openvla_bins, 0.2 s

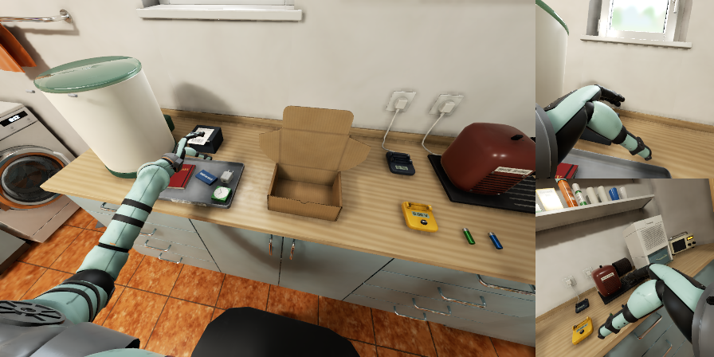R 570 228 269, -31 -45 83, 90 -41 12, 81, tips 13 -10 103, 18 89 104, 3 90 105. L -218 -115 678, 76 -11 64, 36 89 -27, 81, tips 13 10 103, 18 -89 104, 3 -90 105. Base. Head 13 43. Camera 569, -2 -68 -73

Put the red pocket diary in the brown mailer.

128 128 128 128 128 128 255 128 128 128 128 128 128 128 128 128 121 132 140 103 121 119 255 128 128 128 128 128 128 128 128 128 128 128 128 128 128
